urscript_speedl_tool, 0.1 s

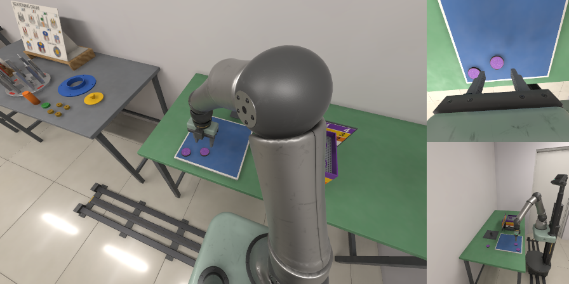R -39 584 401, 1 100 0, 93 -1 -36, 57. Base. Camera 687, 0 83 56, 100 0 0

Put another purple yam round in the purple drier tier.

speedl(in_tool([0.003, 0.002, 0.077, 0.00, 0.00, 0.00]), a=5)
rq_move(122)
set_base([0.000, 0.000, 0.00])
